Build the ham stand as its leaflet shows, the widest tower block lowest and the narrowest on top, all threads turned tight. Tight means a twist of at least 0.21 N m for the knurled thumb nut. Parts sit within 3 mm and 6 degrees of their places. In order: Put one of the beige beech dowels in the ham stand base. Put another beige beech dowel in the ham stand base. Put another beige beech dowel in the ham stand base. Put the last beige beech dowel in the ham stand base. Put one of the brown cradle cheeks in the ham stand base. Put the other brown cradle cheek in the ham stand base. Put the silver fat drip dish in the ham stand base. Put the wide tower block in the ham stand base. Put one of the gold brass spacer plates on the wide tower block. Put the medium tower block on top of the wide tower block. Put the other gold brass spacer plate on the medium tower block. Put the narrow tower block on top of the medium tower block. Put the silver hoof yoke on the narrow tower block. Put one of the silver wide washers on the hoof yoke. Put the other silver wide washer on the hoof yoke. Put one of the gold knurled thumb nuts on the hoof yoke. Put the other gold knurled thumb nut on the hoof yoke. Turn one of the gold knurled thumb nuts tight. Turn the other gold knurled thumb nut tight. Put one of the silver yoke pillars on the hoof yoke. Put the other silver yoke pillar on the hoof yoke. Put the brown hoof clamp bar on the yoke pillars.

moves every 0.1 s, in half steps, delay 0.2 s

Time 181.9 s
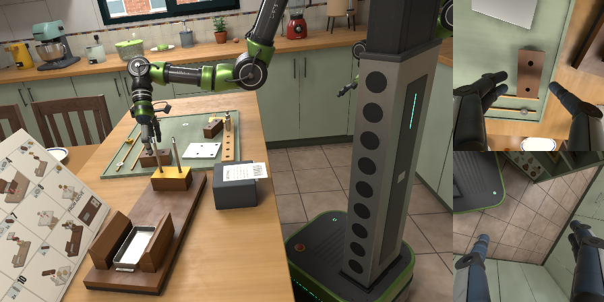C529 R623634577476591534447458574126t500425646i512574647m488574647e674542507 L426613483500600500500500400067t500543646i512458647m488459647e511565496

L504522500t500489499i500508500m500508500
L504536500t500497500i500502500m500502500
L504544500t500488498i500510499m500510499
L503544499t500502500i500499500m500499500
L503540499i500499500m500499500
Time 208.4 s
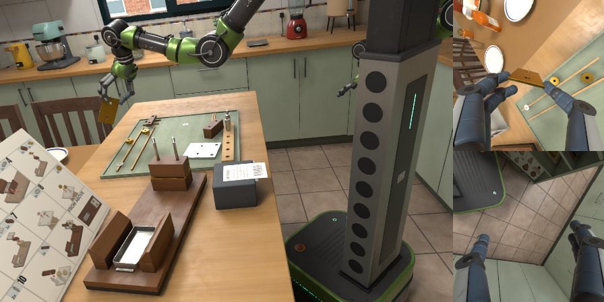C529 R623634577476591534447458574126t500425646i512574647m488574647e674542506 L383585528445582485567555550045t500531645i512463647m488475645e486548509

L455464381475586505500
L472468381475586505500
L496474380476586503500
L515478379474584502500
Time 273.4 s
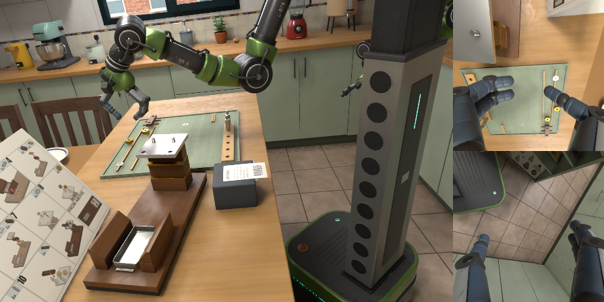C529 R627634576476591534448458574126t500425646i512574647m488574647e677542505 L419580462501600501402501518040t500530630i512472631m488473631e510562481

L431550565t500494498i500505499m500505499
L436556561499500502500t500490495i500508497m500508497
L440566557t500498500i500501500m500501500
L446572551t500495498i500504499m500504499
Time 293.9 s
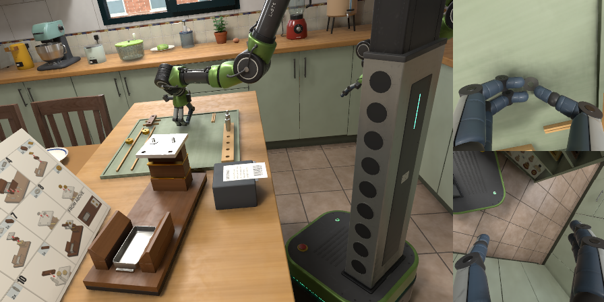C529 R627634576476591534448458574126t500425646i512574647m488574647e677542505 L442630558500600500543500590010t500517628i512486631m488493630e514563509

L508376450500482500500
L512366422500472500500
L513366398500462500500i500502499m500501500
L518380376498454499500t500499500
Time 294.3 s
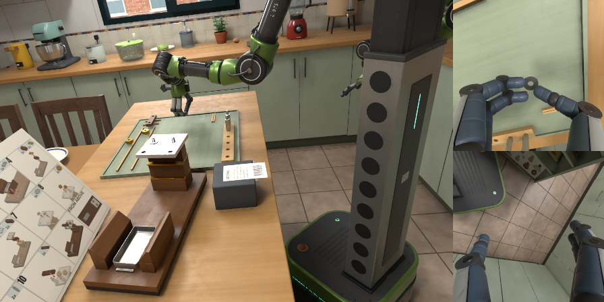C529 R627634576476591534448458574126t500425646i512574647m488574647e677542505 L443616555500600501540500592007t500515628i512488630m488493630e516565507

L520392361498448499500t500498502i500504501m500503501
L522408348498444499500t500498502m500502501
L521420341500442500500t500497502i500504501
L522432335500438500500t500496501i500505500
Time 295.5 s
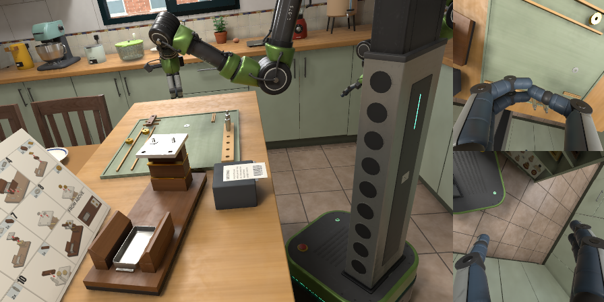C529 R627634576476591534448458574126t500425646i512574647m488574647e677542505 L448583507499600501479499598000t500507629i512496630m488497630e528569493

L501500528500512500500t500507501i500491501m500491501
L497504557500522500500t500513500i500486500m500486500
L493510589500534500500t500515501i500485500m500485500
L489520619500546500500i500487500m500487500
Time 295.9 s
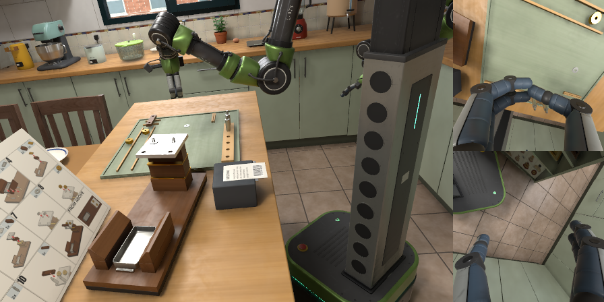C529 R627634576476591534448458574126t500425646i512574647m488574647e677542505 L448584508499600500480500598000t500508629i512495630m488495630e527569493

L488532638500554500500i500492500
L487548647500558500500t500502500
L487564647501558498500
L489584639501556498500
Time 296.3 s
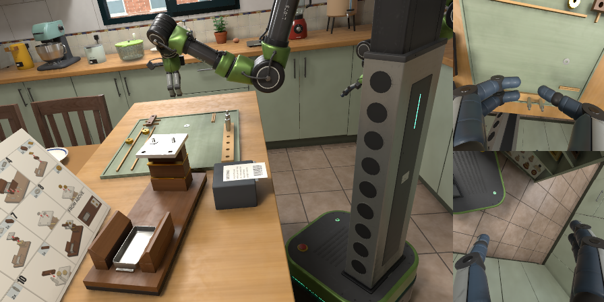C529 R627634576476591534448458574126t500425646i512574647m488574647e677542505 L446586523499600500501500600026t500523630i512479631m488480630e524568497

L491604624501550498500
L494620601502540501500
L497628573502530501500
L498616546
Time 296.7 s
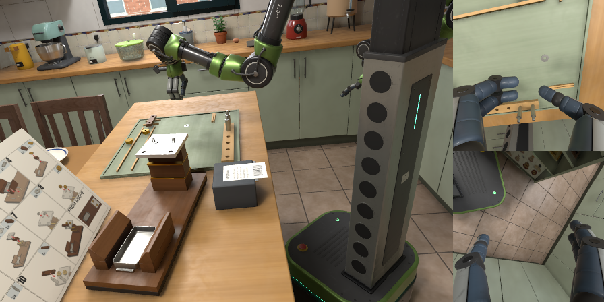C529 R627634576476591534448458574126t500425646i512574647m488574647e677542505 L445597545501600499530501595028t500523630i512478631m488478631e518566504

L500596525502510501500
L502568510
hold
hold
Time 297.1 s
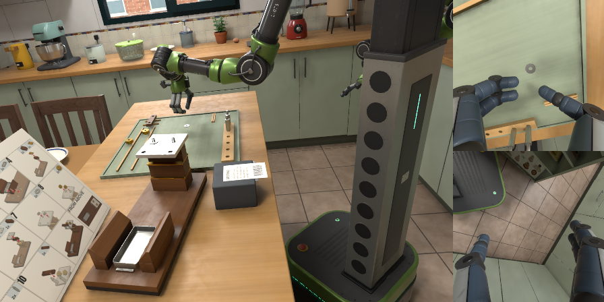C529 R627634576476591534448458574126t500425646i512574647m488574647e677542505 L444615555501600499542500591028t500523630i512478631m488478631e516565507

hold
hold
hold
L502516501
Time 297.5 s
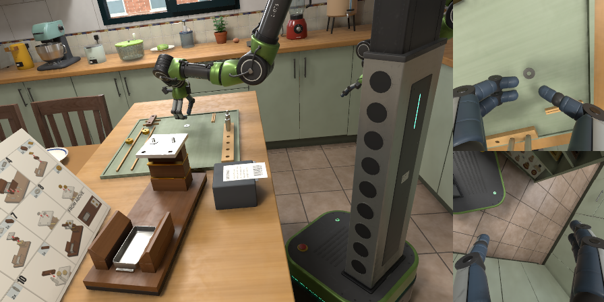C529 R627634576476591534448458574126t500425646i512574647m488574647e677542505 L444620555500600500543500590028t500523630i512478631m488478631e516565507

L502532501
L502546501499502502500
L503550499
L503546499
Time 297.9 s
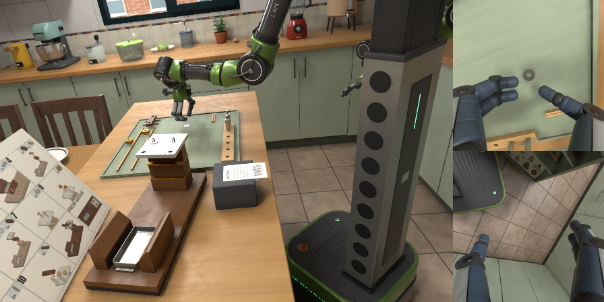C529 R627634576476591534448458574126t500425646i512574647m488574647e677542505 L444623555500600500543500590028t500523630i512478631m488478631e516565507

L503540499
L503528499
hold
hold
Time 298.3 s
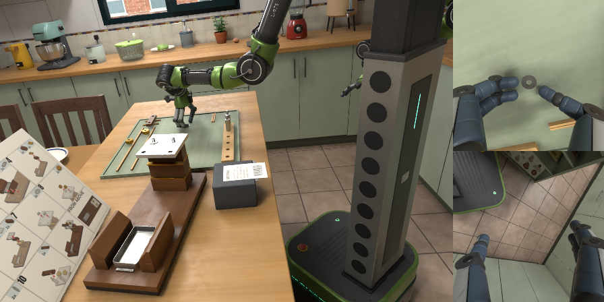C529 R627634576476591534448458574126t500425646i512574647m488574647e677542505 L444630555500600500544500590028t500523630i512478631m488478631e516565508

L501506498
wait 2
Lt500496501i500505500m500505500
hold
Li500505500m500505500
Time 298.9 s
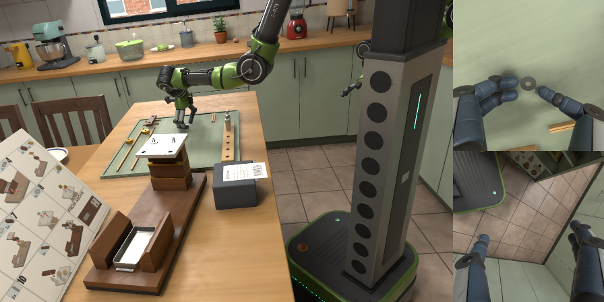C529 R627634576476591534448458574126t500425646i512574647m488574647e677542505 L444631556500600500544500590027t500522628i512478631m488478631e516564508

Lt500496501i500505500m500505500
Lt500496501i500505500m500505500
Li500505500m500505500
Lt500496501i500505500m500505500
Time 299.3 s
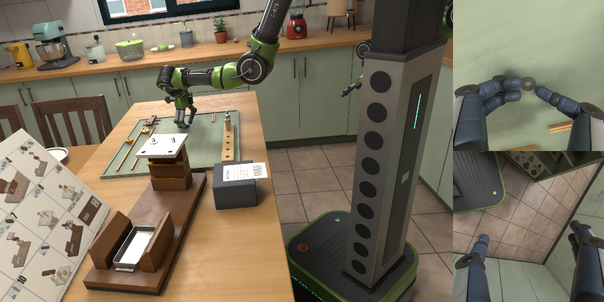C529 R627634576476591534448458574126t500425646i512574647m488574647e677542505 L444631556500600500544500590018t500518628i512483631m488483631e516564508

Lt500499501i500501500m500505500
Lt500501501i500500499m500505500
Li500500499m500505500
Lm500505500
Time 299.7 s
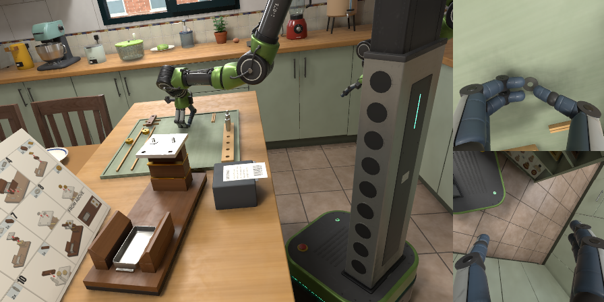C529 R627634576476591534448458574126t500425646i512574647m488574647e677542505 L444631556499600500544500590011t500516629i512486632m488489631e516564508

Lt500499500i500501499m500500499
Lt500497499i500503499m500500499
Lm500500499
hold
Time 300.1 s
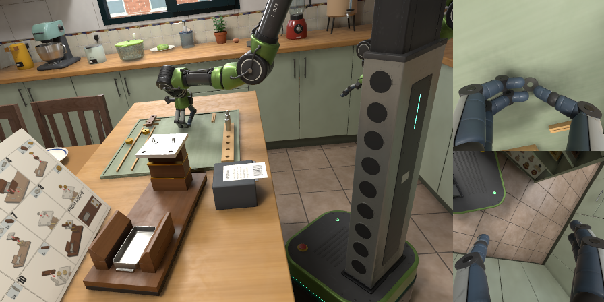C529 R627634576476591534448458574126t500425646i512574647m488574647e677542505 L444631556500600500544500590009t500516628i512486631m488494631e516564508

Li500504499
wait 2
L501496498
L501488498
L501480498
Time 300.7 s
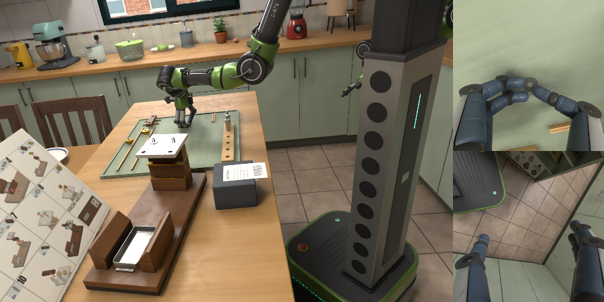C529 R627634576476591534448458574126t500425646i512574647m488574647e677542505 L444631556499600500544500590008t500515628i512486631m488494630e516564508

L501468498
L502452496500498500500
L505430491500496500500
L506402476500490500500
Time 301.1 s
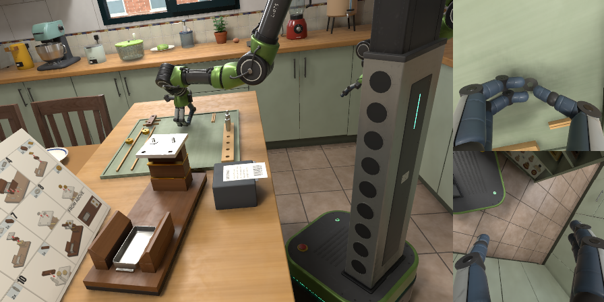C529 R627634576476591534448458574126t500425646i512574647m488574647e677542505 L444628555500600500544500590008t500515629i512486631m488494630e516565507

L507378456500484500500
L511368429500474500500
L512368405500464500500
L515378381500454500500
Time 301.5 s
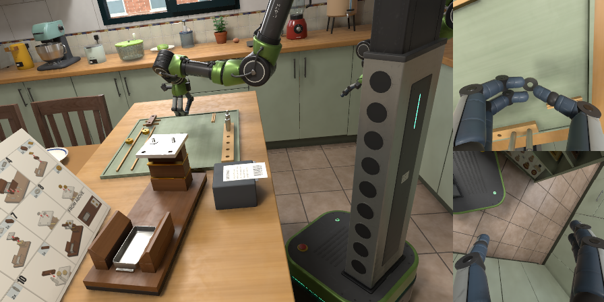C529 R627634576476591534448458574126t500425646i512574647m488574647e677542505 L444614552499600500539500592008t500515629i512486631m488494630e518566506

L517390366500448500500
L519406354500444500500
L520418347500442500500
L522432339498438499500i500505497
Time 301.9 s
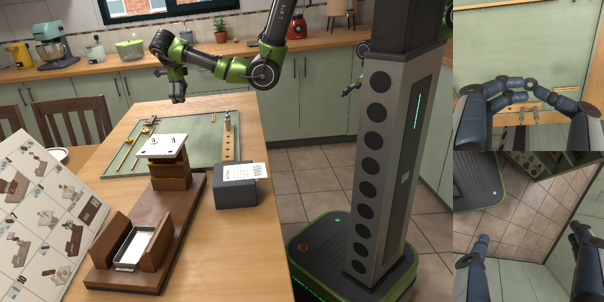C529 R627634576476591534448458574126t500425646i512574647m488574647e677542505 L446595534499600501517500599008t500515629i512486631m488494630e523568500

L519440336498436499500
L521450332498436499500
L520456330498434499500
L521464328498434499500
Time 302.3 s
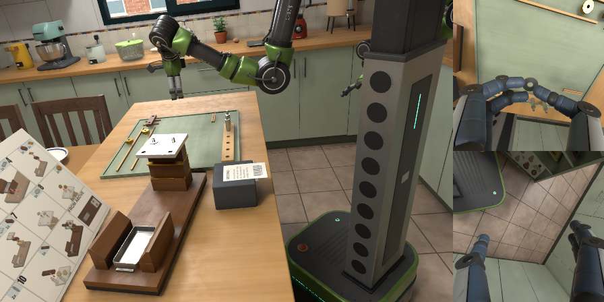C529 R627634576476591534448458574126t500425646i512574647m488574647e677542505 L448585510499600500485499599008t500515629i512486631m488494630e527569494

L521472328498432499500
L520478325498432499500
L520482325498432499500
L520488325497432501500
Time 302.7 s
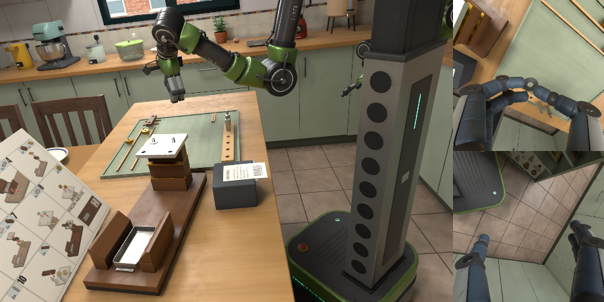C529 R627634576476591534448458574126t500425646i512574647m488574647e677542505 L451579485499600500453499588008t500516629i512486631m488494630e530570489

L520496325497434501500
L518504333497436501500
L518510347498442499500
L515516379498452499500
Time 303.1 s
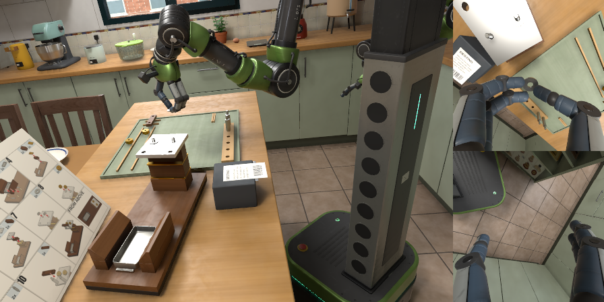C529 R627634576476591534448458574126t500425646i512574647m488574647e677542505 L453578458499600500425499567008t500516629i512486631m488494630e530569483

L511520411498464499500
L506516446
L503510472
L503504490497496501500
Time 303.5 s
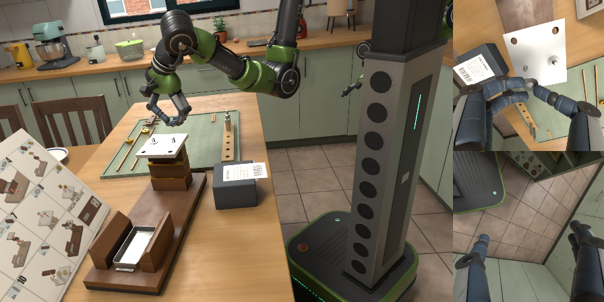C529 R627634576476591535448458574126t500425646i512574647m488574647e677542505 L455580441499600500412500548008t500516629i512486631m488494630e529568478

hold
hold
hold
hold
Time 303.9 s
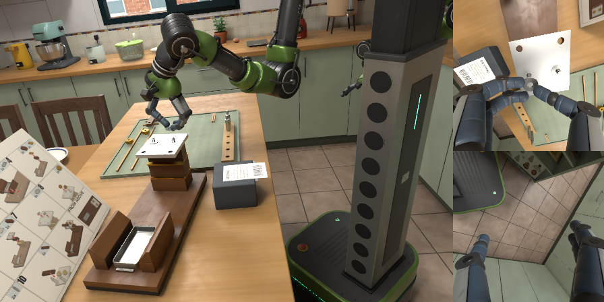C529 R627634576476591534448458574126t500425646i512574647m488574647e677542505 L455581438499600499410500544008t500516629i512486631m488494630e530568477

hold
hold
L500500504
hold
hold
L501498503
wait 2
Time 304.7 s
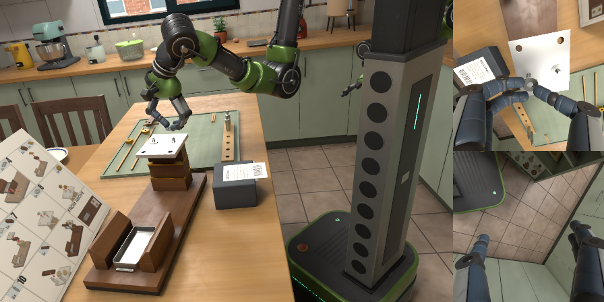C529 R627634576476591535448458574126t500425646i512574647m488574647e677542505 L455581438499600499410500544008t500516629i512486631m488494630e530568478

L504510502501500498500
L504522500
L506532501
L504530500503498499500
L504528502
L502526501
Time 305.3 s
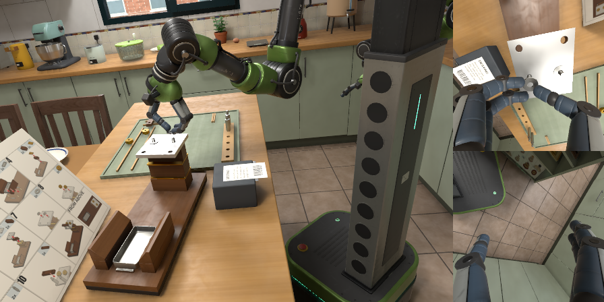C529 R627634576476591535448458574126t500425646i512574647m488574647e677542505 L455584438500600499410500544008t500516629i512486631m488494630e530569478

L502526501500500500500
L502528501
hold
L502512501
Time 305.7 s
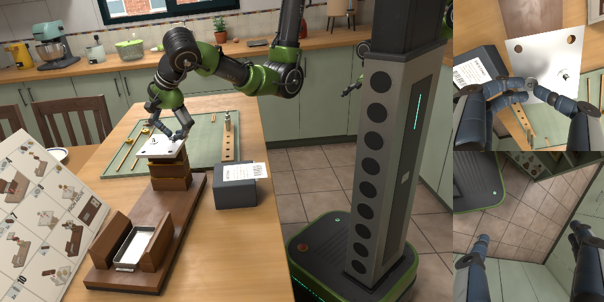C529 R627634576476591535448458574126t500425646i512574647m488574647e677542505 L455589438500600500410500543008t500516629i512486631m488494630e532569479

hold
hold
Lt500498499i500503498
Lt500499500i500501500
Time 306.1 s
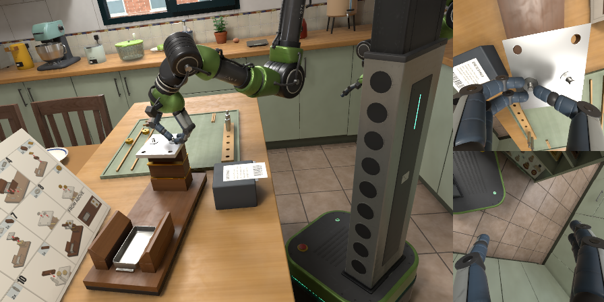C529 R627634576476591534448458574126t500425646i512574647m488574647e677542505 L455591438500600500410500543008t500516629i512486631m488494630e533569480

L501498503t500501500i500499500m500499500
Lt500502500i500498500m500497500
Lt500504500i500496500m500496500
L502494501t500505500i500495500m500495500
L502484501t500505501m500490501
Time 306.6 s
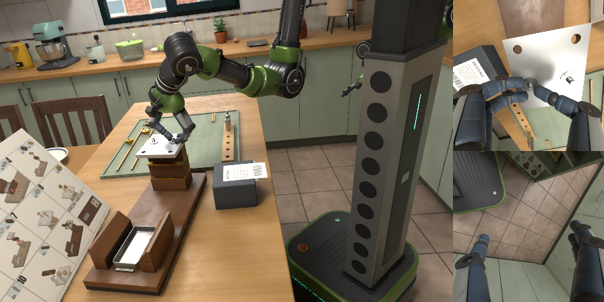C529 R627634576476591535448458574126t500425646i512574647m488574647e677542505 L455591438500600500410500543011t500517629i512485631m488492630e533569480

L502472501t500503501
L502456501t500500501m500493501
L501446503t500499500
L501444503
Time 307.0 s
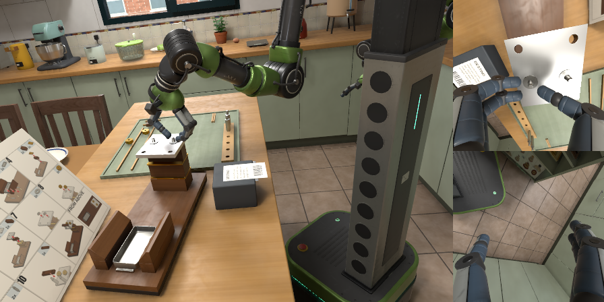C529 R627634576476591535448458574126t500425646i512574647m488574647e677542505 L456588438500600500410500543022t500522630i512481631m488483630e532569479

L501452503
L502468501
hold
L502492501
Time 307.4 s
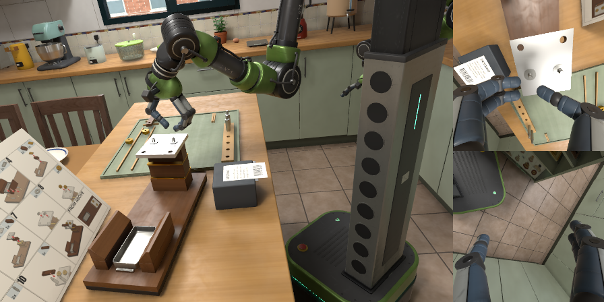C529 R627634576476591535448458574126t500425646i512574647m488574647e677542505 L455582438500600500410500543022t500521630i512481631m488481631e530568477

hold
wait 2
Lt500502502i500498502m500498502
Lt500514512i500487511m500486511
Lt500534518i500467517m500466517
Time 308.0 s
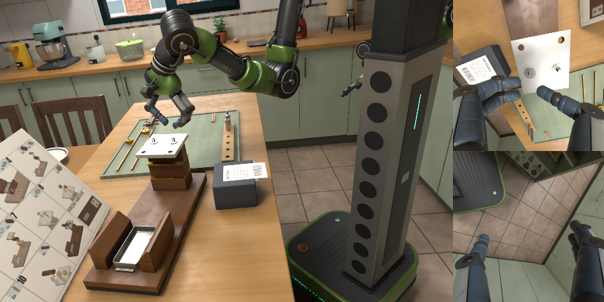C529 R627634576476591535448458574126t500425646i512574647m488574647e677542505 L455579438500600500410500543022t500521630i512481631m488481631e529568477

Lt500546514i500458514m500457514
Lt500539505i500462506m500463506
Li500478500
Lt500510498i500486498m500487498
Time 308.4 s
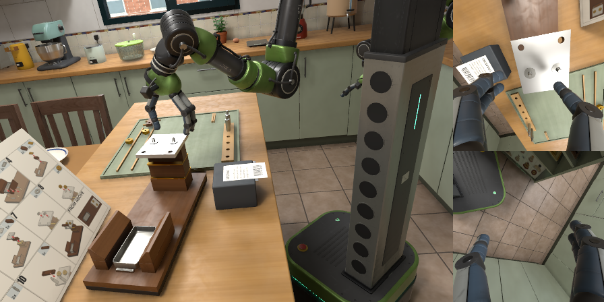C529 R627634576476591535448458574126t500425646i512574647m488574647e677542505 L455579438500600500410500543097t500559648i512445649m488445649e529568477

Li500493498
hold
L497494510500502500500t500492499i500508499m500508499
L489488526500506500500t500488500i500512500m500511500
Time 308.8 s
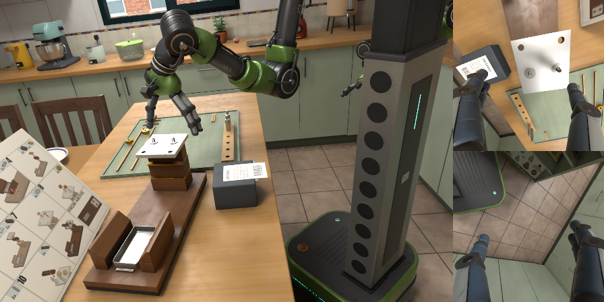C529 R627634576476591535448458574126t500425646i512574647m488574647e677542505 L455579438500600500410500543126t500575646i512427647m488427647e529568477

L475482552500514500500i500511500m500511500
L459482585500524500500t500489499i500511499m500510499
L444484613500532500500t500489500i500511500m500510500
L434490637500538500500t500489500i500511500m500511500
